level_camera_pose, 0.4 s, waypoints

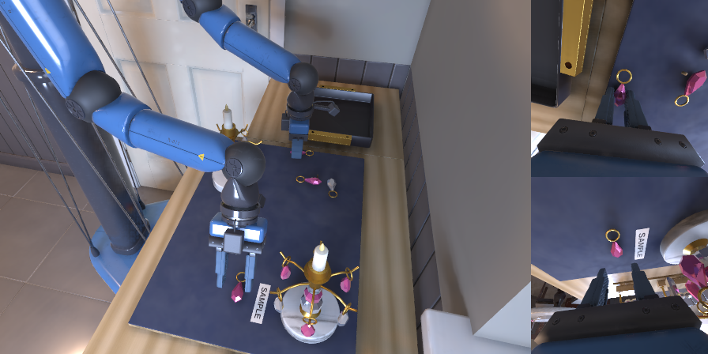R -58 594 323, -9 87 -49, 98 0 -18, 42. L 85 642 748, 0 100 0, -8 0 -100, 21. Base. Camera 668, 0 71 71, 100 0 0
R485648331491587451598500482042 L521660437500600500492500400021 B500500500

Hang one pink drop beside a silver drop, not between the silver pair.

L518653438496600495499495400000
